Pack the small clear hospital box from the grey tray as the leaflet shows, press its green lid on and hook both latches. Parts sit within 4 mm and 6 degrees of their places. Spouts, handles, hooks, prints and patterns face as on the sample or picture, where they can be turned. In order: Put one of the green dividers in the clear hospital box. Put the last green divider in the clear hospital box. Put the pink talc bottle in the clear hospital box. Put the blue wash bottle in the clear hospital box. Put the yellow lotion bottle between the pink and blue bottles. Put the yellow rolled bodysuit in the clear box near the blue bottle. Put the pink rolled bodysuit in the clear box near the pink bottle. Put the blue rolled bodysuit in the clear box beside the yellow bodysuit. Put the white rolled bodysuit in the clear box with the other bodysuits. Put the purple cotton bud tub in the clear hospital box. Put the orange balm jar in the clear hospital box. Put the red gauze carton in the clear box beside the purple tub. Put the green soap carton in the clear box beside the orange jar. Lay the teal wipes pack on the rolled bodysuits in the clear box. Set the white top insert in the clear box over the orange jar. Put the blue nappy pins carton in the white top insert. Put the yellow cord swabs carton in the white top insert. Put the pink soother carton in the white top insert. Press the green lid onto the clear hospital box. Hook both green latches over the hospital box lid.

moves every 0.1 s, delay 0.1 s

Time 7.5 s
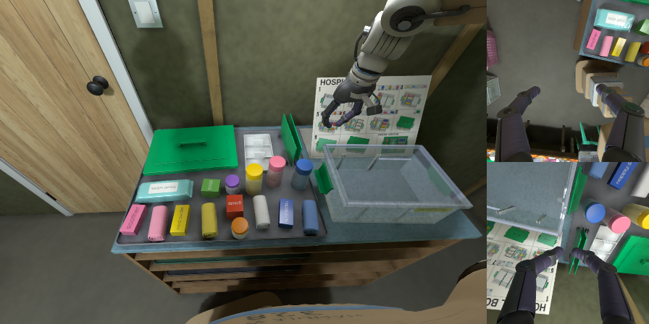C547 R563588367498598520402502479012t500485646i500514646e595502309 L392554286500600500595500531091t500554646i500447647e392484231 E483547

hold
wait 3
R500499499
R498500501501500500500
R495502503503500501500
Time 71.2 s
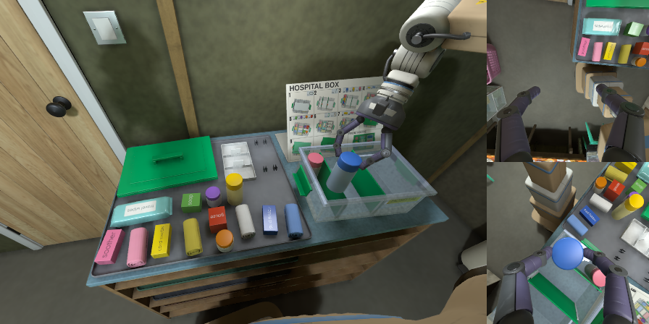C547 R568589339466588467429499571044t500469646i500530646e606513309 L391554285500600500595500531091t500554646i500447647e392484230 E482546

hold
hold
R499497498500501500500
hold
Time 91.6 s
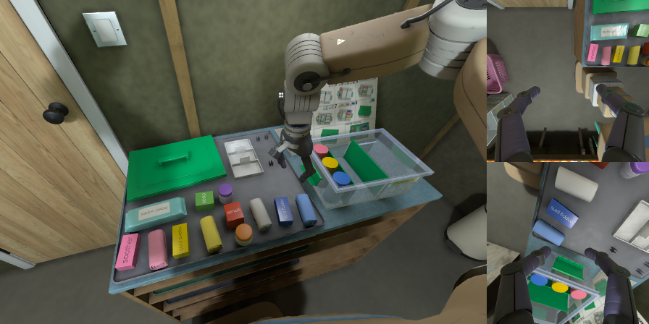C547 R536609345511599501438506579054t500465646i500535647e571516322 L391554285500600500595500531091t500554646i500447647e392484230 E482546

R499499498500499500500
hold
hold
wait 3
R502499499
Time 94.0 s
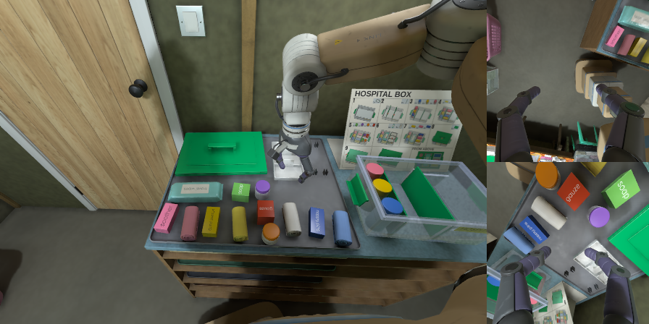C547 R536609345511599501438507578054t500465646i500535647e571516322 L391554285500600500595500531091t500554646i500447647e392484230 E482546

R498500496500497500500
R493503494499494499500
R485508490499489499500
R478512486498484499500
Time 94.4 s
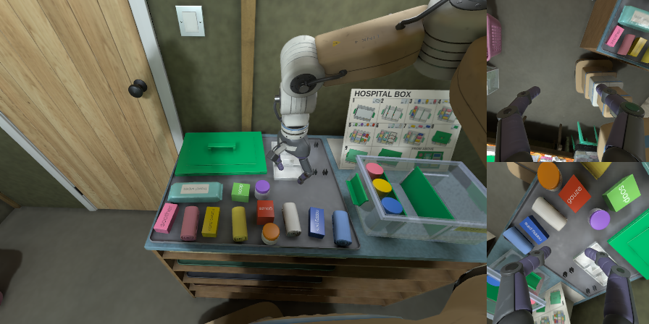C547 R534610344512599501434507575054t500465646i500535647e569516323 L391554285500600500595500531091t500554646i500447647e392484230 E482546

R470515481497478498500
R463519478497473497500
R459521476496470497500
R459521475496469497500e448513489
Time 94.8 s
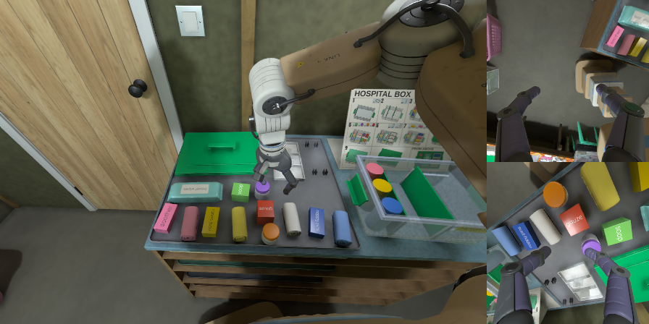C547 R521617337515599501414513550054t500465646i500535647e555520323 L391554285500600500595500531091t500554646i500447647e392484230 E482546

R463520476496472497500e452512486
R470515481496477498500
R477512485497482499500
R482509488497486499500
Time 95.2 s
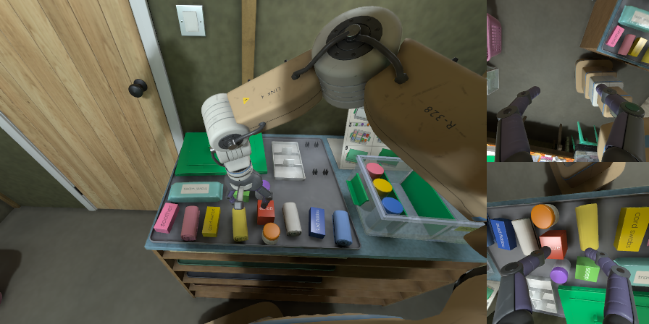C547 R504626326520598502402520506054t500465646i500535647e533527316 L391554285500600500595500531091t500554646i500447647e393484230 E482546

R489506492498491500500
R493504495499494500500
R497501497500497500500e495507498
R499500498500499500500e499507501
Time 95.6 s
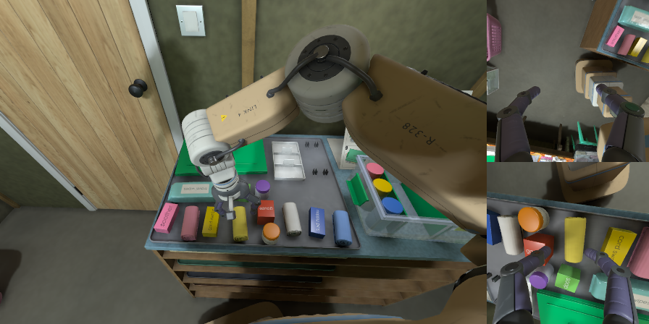C547 R499629323521598502402521492054t500464646i500535647e528529314 L392554285500600500595500531091t500554646i500447647e393484230 E482546

hold
hold
hold
hold
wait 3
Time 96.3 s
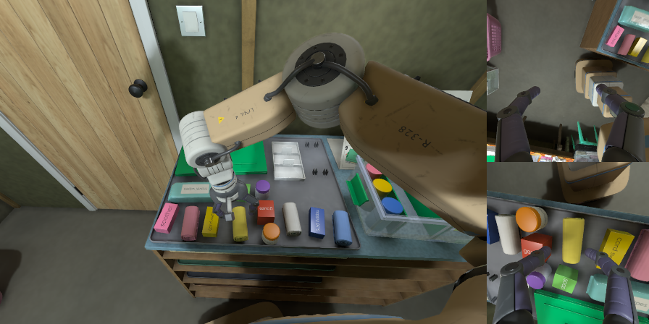C547 R498630323521598502402521492054t500464646i500535647e528530314 L392554285500600500595500531091t500554646i500447647e393484230 E482546

hold
R502503498
R502508498500499500500
R502512499
R502515499
R502516499
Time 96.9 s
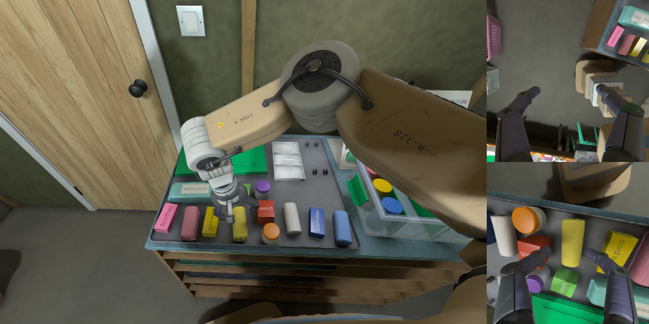C547 R498634323521598502403521491054t500465646i500535647e528535314 L392554285500600500595500531091t500554646i500447647e393484230 E482546

R501515499e498519500
R501512499
R502508499
R502504499
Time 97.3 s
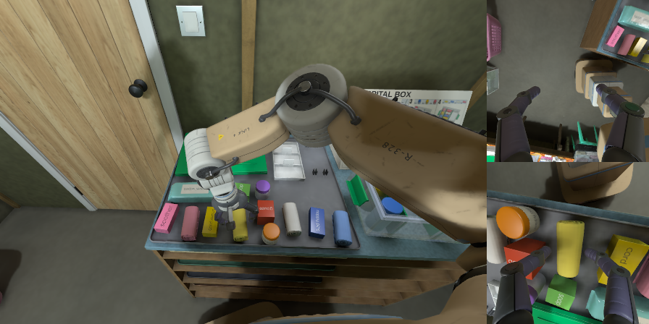C547 R498640323521598502403521491054t500464646i500535647e527540314 L392554285500600500595500531091t500554646i500447647e393484230 E482546

R502502499
hold
hold
Rt500506500i500494500
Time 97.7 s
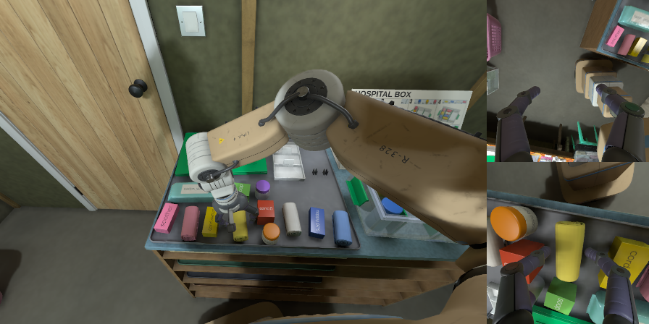C547 R499642323521598502403521491054t500464646i500535647e527541314 L392554285500600500595500531091t500554646i500447647e393484230 E482546

Rt500512500i500488500
Rt500512500i500488500
Rt500505500i500495500
Rt500504499i500493498
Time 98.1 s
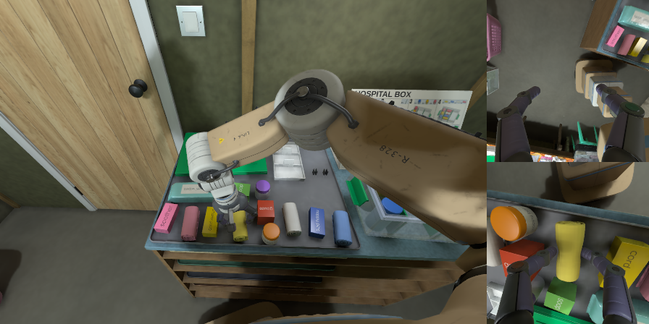C547 R499642323521598502403521491034t500475646i500526647e527541314 L392554285500600500595500531091t500554646i500447647e393484230 E482546

Rt500504499i500493498
hold
hold
Rt500503499
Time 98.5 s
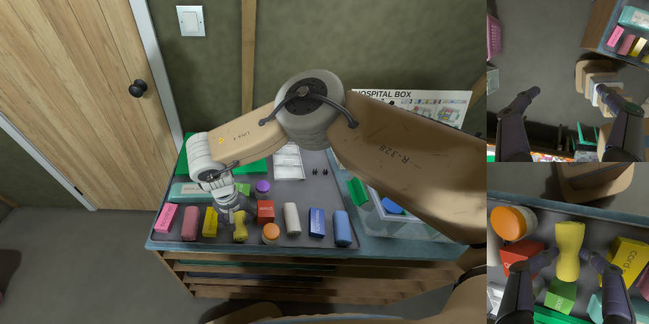C547 R499642323521598502403521491026t500478646i500521646e527541314 L392554285500600500595500531091t500554646i500447647e393484230 E482546

Ri500497499
hold
R501498499t500502500
R501494499i500497500
R501487499
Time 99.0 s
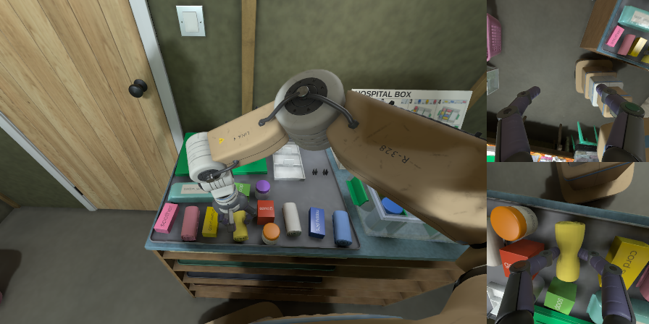C547 R499641323521598502403521491024t500480645i500520645e527540314 L392554285500600500595500531091t500554646i500447647e393484230 E482546

R503477499500501500500
R507469500500502500500t500502500i500497500
R518465501499506501500i500497499
R529464502498511501500t500503500i500496499e532471513
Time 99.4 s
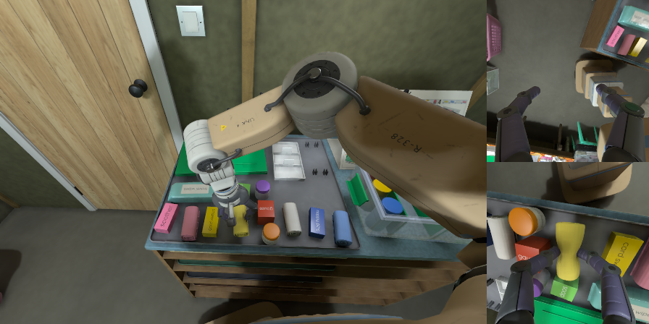C547 R501631323520598502402520494022t500480646i500519646e534532317 L392554285500600500595500531091t500554646i500447647e393484230 E482546

R541468504497516501500e541471513
R551472505496521501500t500502500i500498500e554477514
R557476505496523501500t500501500e561486512
R559478506496523500500e559485505
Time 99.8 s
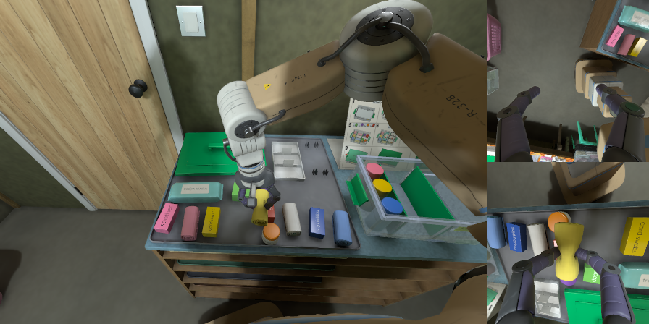C547 R516619325518598494403518515020t500481646i500518646e550523322 L392554285500600500595500531091t500554646i500447647e393484230 E482546

R558478505495523499500e554482498
R553480504495521499500i500498500e548486494
R547482504496519498500i500499500
R540484504497516498500
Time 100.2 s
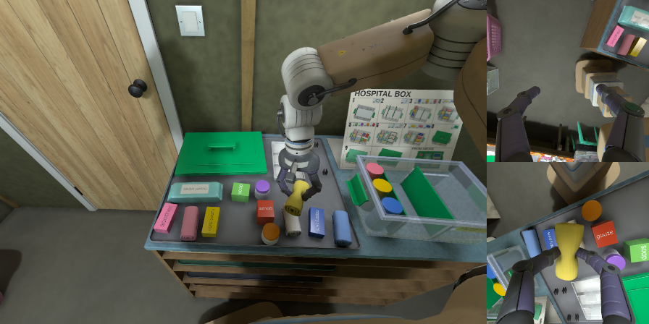C547 R539610327513598483413520545021t500481646i500519647e575516322 L391554285500600500595500531091t500554646i500447647e392484230 E482546

R532487503497513498500
R524491501498510498500
R516493501499506499500e507497497
R510495500499503499500e501495498
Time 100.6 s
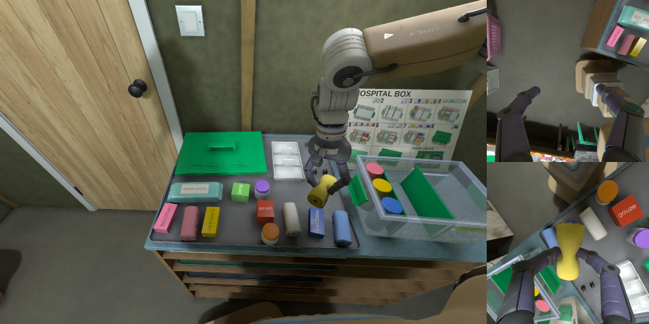C547 R554605329511597476424524561021t500481646i500519647e587514319 L391554285500600500595500531091t500554646i500447647e392484230 E482546

R506496499499502499500e497493498
R503498499e496495499
hold
hold
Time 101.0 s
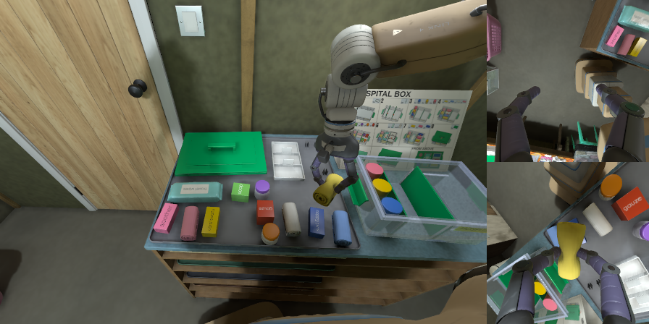C547 R557604329511596475427525563021t500481646i500519647e588512318 L391554285500600500595500531091t500554646i500447647e392484230 E482546

hold
hold
hold
hold
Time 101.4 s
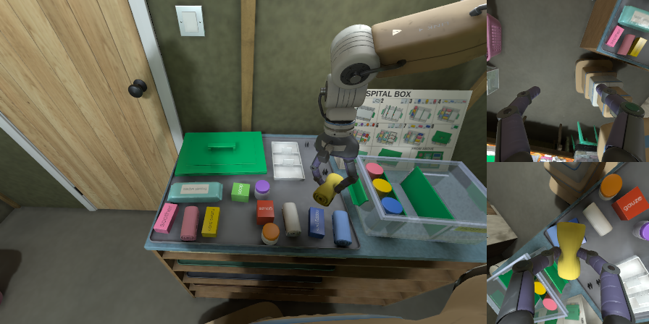C547 R557604329511596475427525563021t500481646i500519647e588512318 L391554285500600500595500531091t500554646i500447647e392484230 E482546

R499499499500501500500
hold
hold
hold
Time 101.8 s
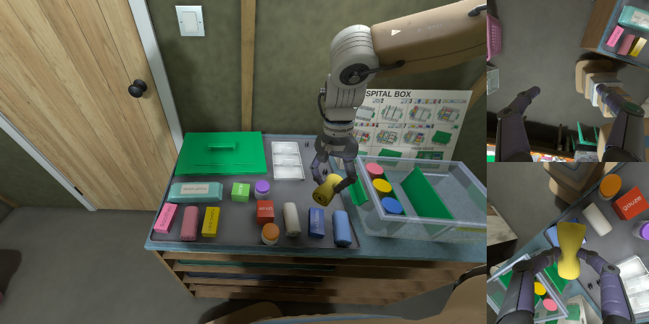C547 R557604329511596474427525564021t500481646i500519647e588512318 L391554285500600500595500531091t500554646i500447647e392484230 E482546

B499497499
B497488496
B494476492
B492465489
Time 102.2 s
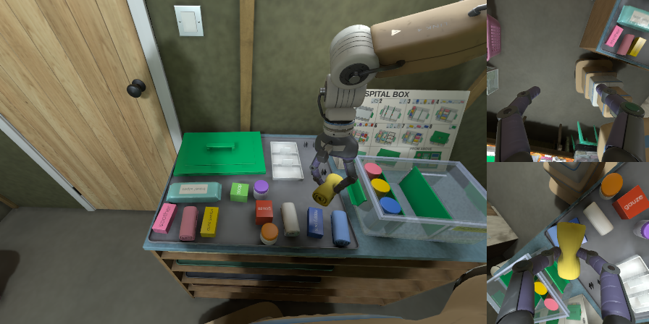C547 R557603329512596475427526564021t500481646i500519647e592512318 L392555285501600500595499531091t500554646i500447647e396484231 E482546

B489455485
R503499499 B487449483
B487449483
L498500498 B488450483
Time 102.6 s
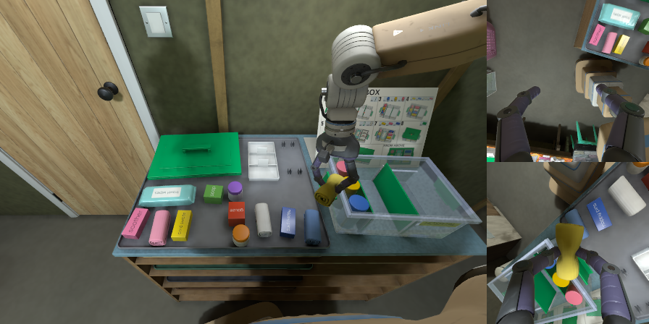C547 R557604329511596474427525564021t500481646i500519647e592512317 L392554285500600500595500531091t500554646i500447647e395484231 E482546

B489455484
B490463487
B493474491
B497486495
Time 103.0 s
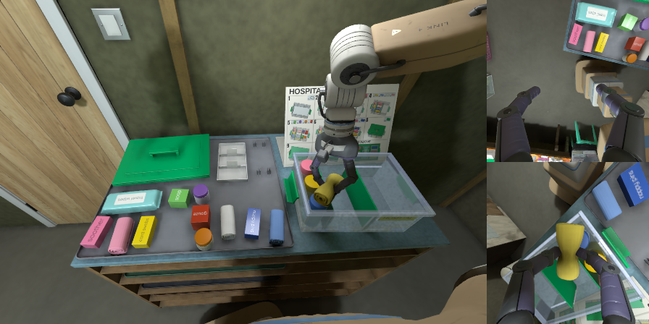C547 R556604329511596474427525564021t500481646i500519647e588512317 L391554285500600500595500531091t500554646i500447647e392484230 E482546

hold
hold
hold
hold
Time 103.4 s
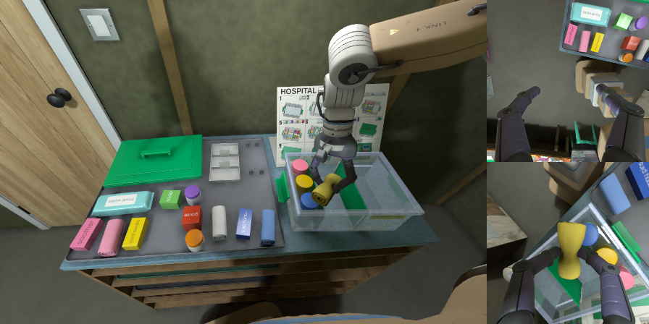C547 R556604329511596474427525564021t500481646i500519647e588512318 L391555285500600500595500532091t500554646i500447647e392485230 E482546

hold
hold
hold
hold
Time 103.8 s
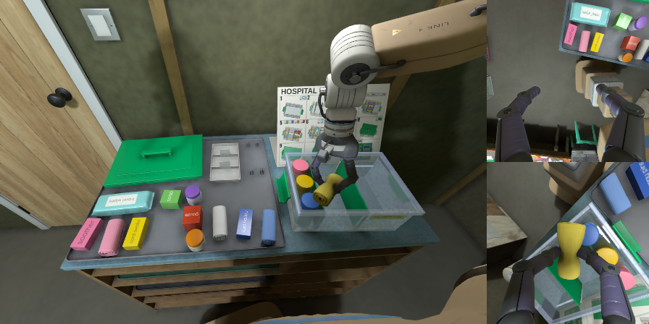C547 R557604329511596475427525564021t500481646i500519647e588512318 L391554285500600500595500531091t500554646i500447647e392484230 E482546

R502499499499503500500
R505500499499507499500
R510501500497514497500
R514502501495520496500
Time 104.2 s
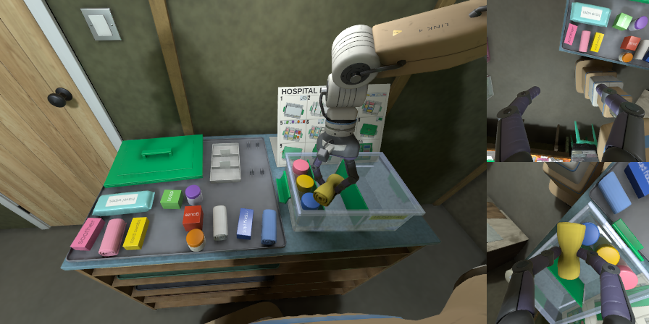C547 R558604329510596472433527569021t500481646i500519647e589513318 L391554285500600500595500531091t500554646i500447647e392484230 E482546

R518503501494526495500
R521504501493530493500
R519504501492527492500e496508504
R517504500493524492500e491505505
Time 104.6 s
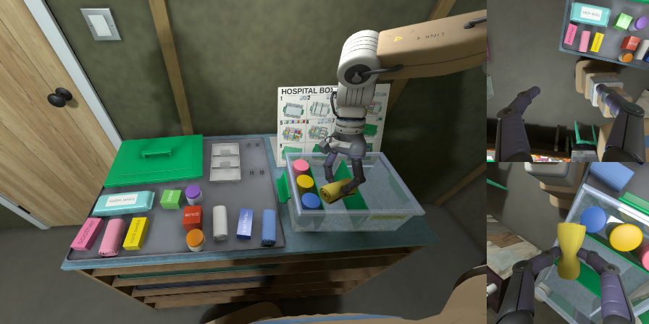C547 R566606330505591459467540586021t500481646i500519647e591518319 L391554285500600500595500531091t500554646i500447647e392484230 E482546

R513502500495519493500e491502504
R509501500496513495500e492504504
R506500499497508496500
R504499499498505497500
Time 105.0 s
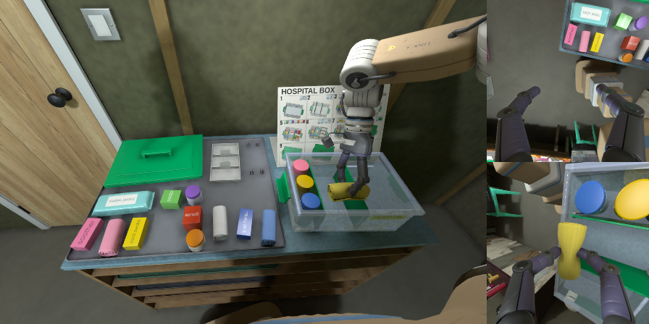C547 R570607330501588452492548587021t500481646i500519647e589518320 L391554285500600500595500531091t500554646i500447647e392484230 E482546

R502499499499503499500
R501499498500502499500
R501499498
hold
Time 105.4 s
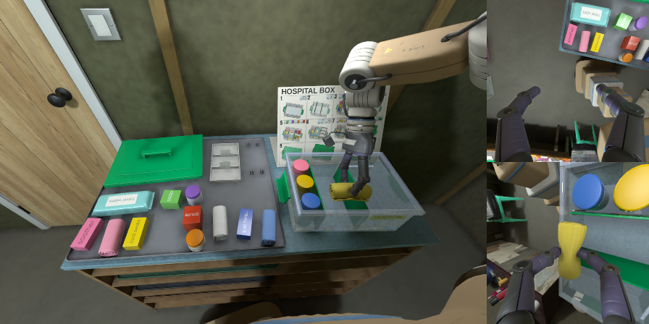C547 R572607330501587450499550587021t500481646i500519647e589519320 L391554285500600500595500531091t500554646i500447647e392484230 E482546

hold
hold
hold
hold
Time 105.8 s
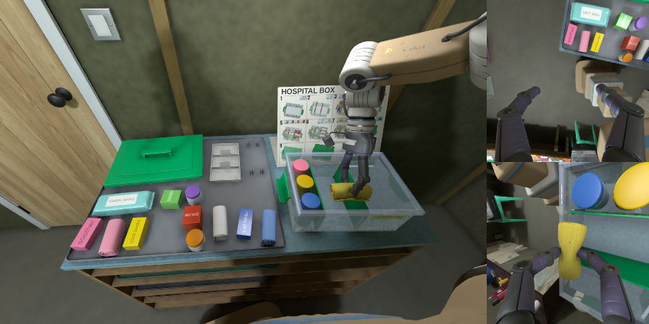C547 R572607330501587450499550587021t500481646i500519647e589519320 L391554285500600500595500531091t500554646i500447647e392484230 E482546

hold
hold
R501503498500501501500
R501509498
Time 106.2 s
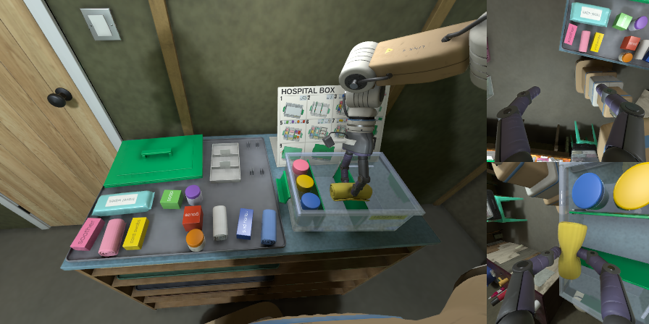C547 R572607330501587450499550587021t500481646i500519647e589519320 L391554285500600500595500531091t500554646i500447647e392484230 E482546

R501520498
R500529498
R500536498
R500540499
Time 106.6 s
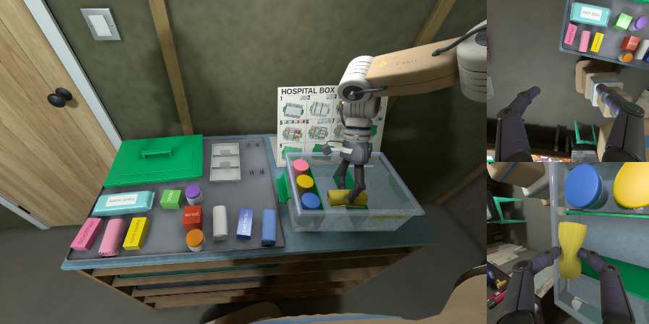C547 R572618330500586450499550586021t500481646i500519647e589528322 L391554285500600500595500531091t500554646i500447647e392484230 E482546

R500538499
R500532499
R500525498
R500518498e496520502
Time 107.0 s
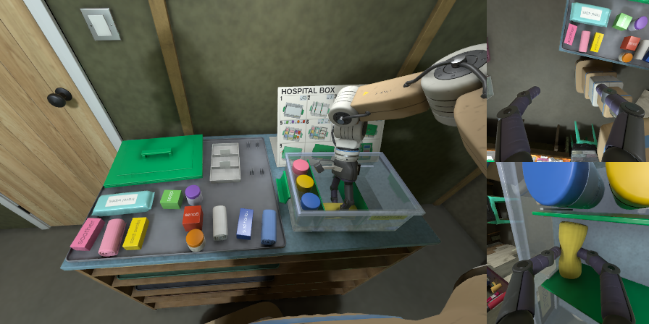C547 R572635330500586449499551586021t500481646i500519647e586539324 L391554285500600500595500531091t500554646i500447647e392484230 E482546

R500513499
R500509498
R500504499
R500501499
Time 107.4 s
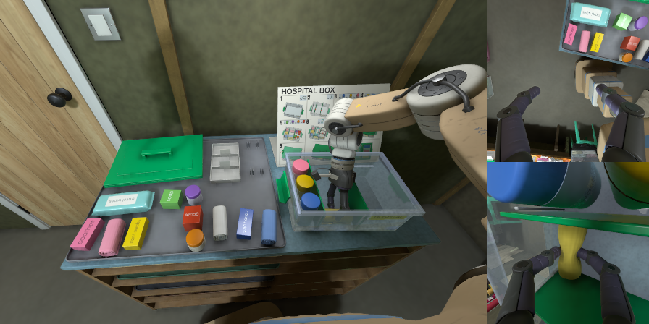C547 R572640330500587450499550587021t500481646i500519647e585544324 L391554285500600500595500531091t500554646i500447647e392484230 E482546

hold
R500499498
hold
hold
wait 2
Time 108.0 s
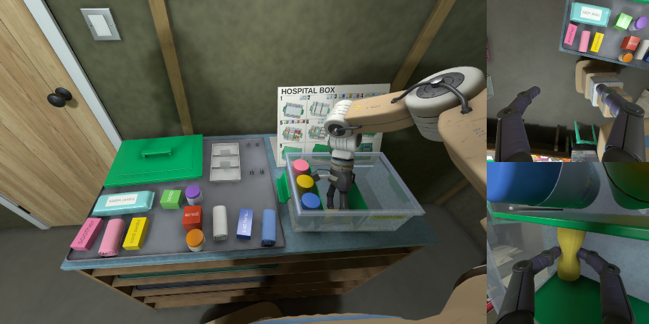C547 R572641330500587450499550587021t500481646i500519647e585544324 L391554285500600500595500531091t500554646i500447647e392484230 E482546

hold
R501498498
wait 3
Rt500499500i500499500
Rt500496500i500503500
Rt500492500i500507500
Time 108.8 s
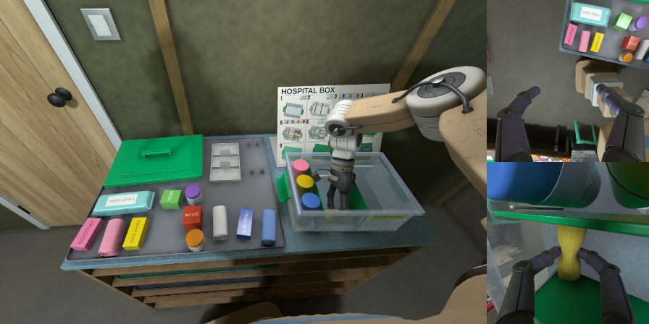C547 R572641330500587450499550587021t500481646i500519647e586544324 L391554285500600500595500531091t500554646i500447647e392484230 E482546

Rt500492500i500508500
hold
hold
hold
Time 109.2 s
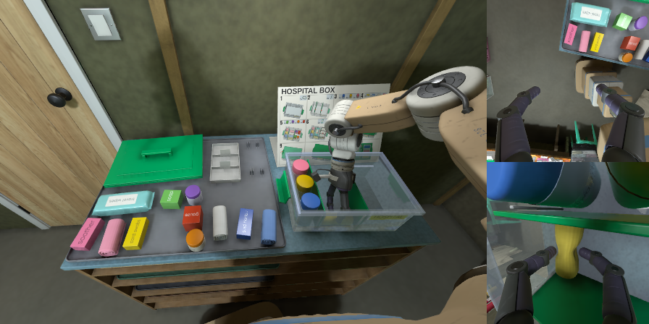C547 R572641330500587450499550587038t500472646i500527647e585544324 L391554285500600500595500531091t500554646i500447647e392484230 E482546

hold
R500496498
R500491498
R500482499
R500471499
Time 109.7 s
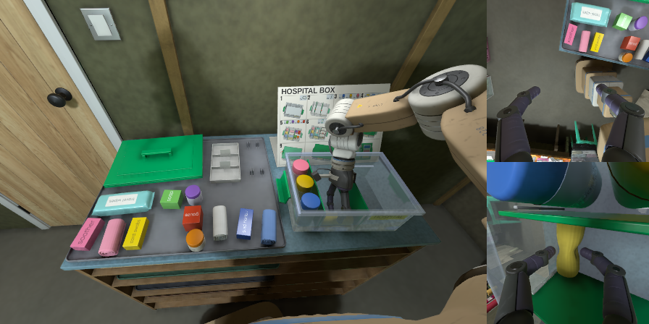C547 R572638330500587450499550587039t500472646i500528647e587541324 L391554285500600500595500531091t500554646i500447647e392484230 E482546

R500462498
R500457498
R500458498e499472497
R500465498e494474498
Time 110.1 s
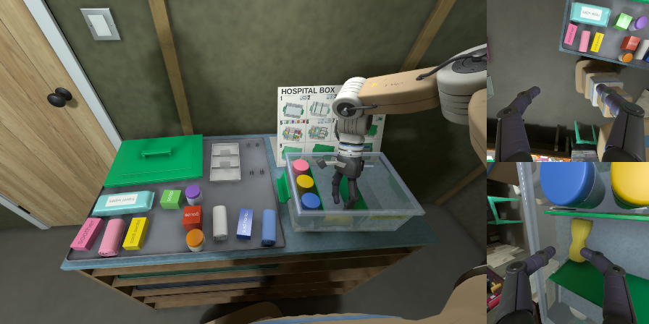C547 R572624330500587451499549587039t500472646i500528647e591533322 L391554285500600500595500531091t500554646i500447647e392484230 E482546

R496472498500498500500e493477498
R489478497501494502500e493481498
R479483496503488504500t500495500i500505500
R468487495506482506500
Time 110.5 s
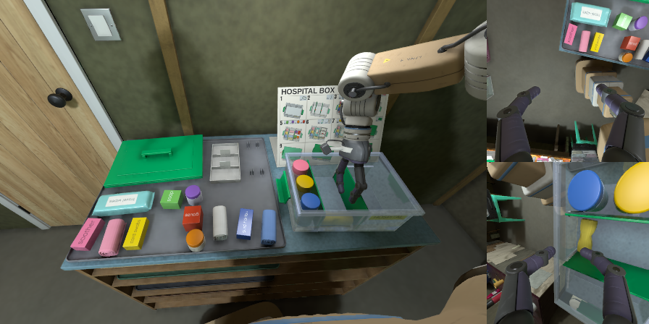C547 R570612330501587451495548587039t500472646i500528647e590522320 L391554285500600500595500531091t500554646i500447647e392484230 E482546

R460490494507477508500
R454492494508473509500
R455495494507473507500
R459496494506476506500e470491503
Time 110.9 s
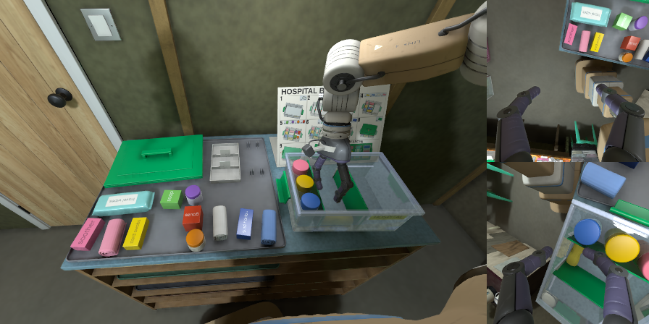C547 R551608328507593464456536583049t500467646i500532647e582516321 L391554285500600500595500531091t500554646i500447647e392484230 E482546

R468497495505481505500
R475497496504485504500
R483498497503489502500
R489498497502492502500
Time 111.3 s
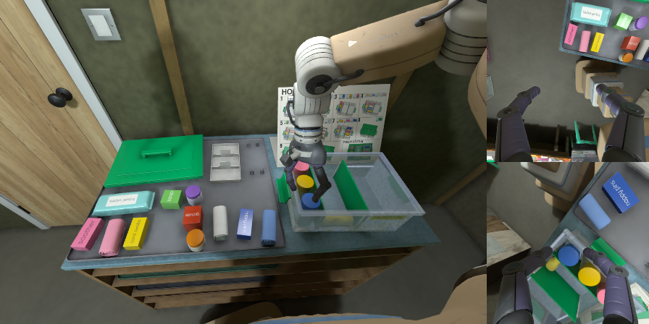C547 R538607327510596472433527569049t500467646i500533647e573514321 L391554285500600500595500531091t500554646i500447647e392484230 E482546

R494498498501496501500
R497499499500498501500
R499499499
R501499499500500500500
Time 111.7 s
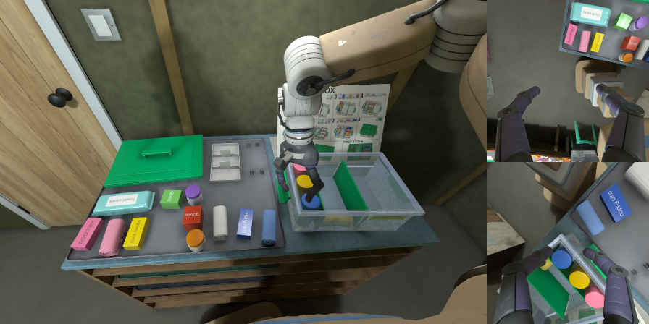C547 R535607326511596474429526565049t500467646i500533647e571514321 L391554285500600500595500531091t500554646i500447647e392484230 E482546

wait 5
R501499499
hold
hold
R501499499 B501502500
B503510502
B505520504
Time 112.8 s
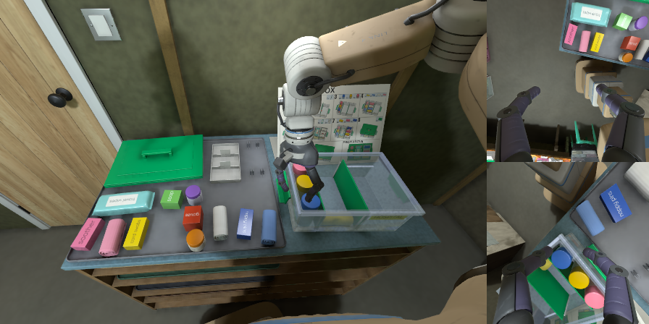C547 R535607327511596474429526565049t500467646i500533647e571514321 L391554285500600500595500531091t500554646i500447647e392484230 E482546

B508531506
B511540507
B513548509
B515555510
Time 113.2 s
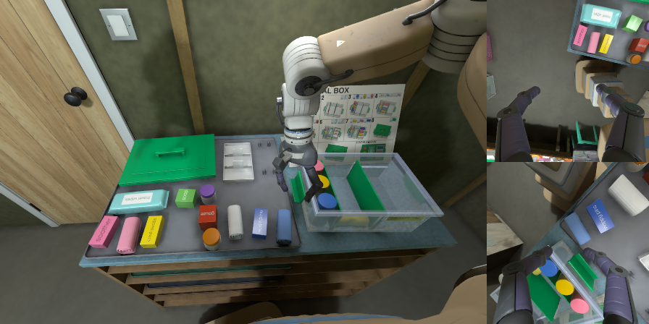C547 R535607327511596474429526565049t500467646i500533647e566514322 L391554285500600500595500531091t500554646i500447647e388485229 E482546

B516559511
B516562512
B516562512
B516563512
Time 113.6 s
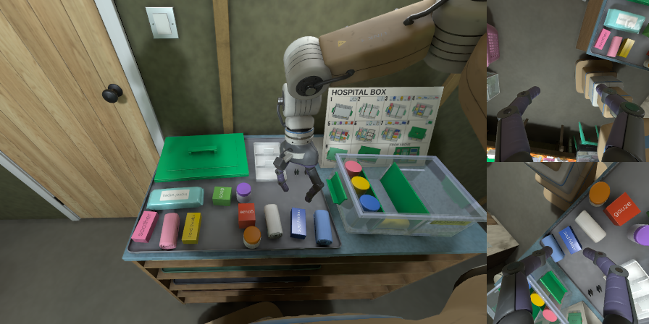C547 R536607326511596474429526565049t500467646i500533647e567514321 L391554285500600500595500531091t500554646i500447647e388484229 E482546

B516559511
B514553510
B512547509
B511540507
